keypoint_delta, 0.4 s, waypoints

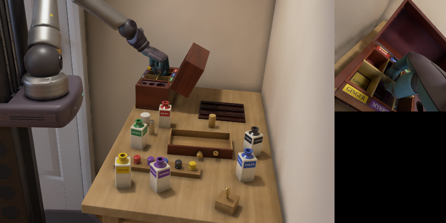R -12 573 1464, 9 100 -1, 99 -10 -12, 0, tips 15 38 124, 23 53 125, 7 52 125, -11 43 56, -22 41 51. Base. Camera 667, 1 45 89, 100 -3 0

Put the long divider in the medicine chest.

R500502501496500499504499497t500507498i500497498m499496498r500500500l501499502 B500500500
